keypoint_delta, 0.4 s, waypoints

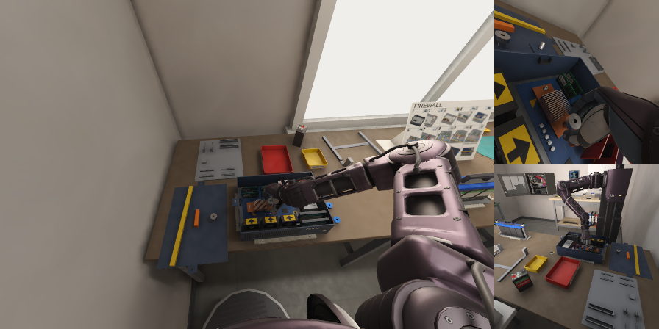R 93 601 343, 1 100 -1, -47 1 88, 28, tips 13 19 105, 20 60 106, 5 60 105, -8 34 54, -18 33 49. Base. Head -12 48. Camera 661, 0 74 67, 100 0 0

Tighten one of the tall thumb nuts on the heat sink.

R502499502519501514476500487t500500500i500500500m500500500r500500501l500500500 B500500500 E501503
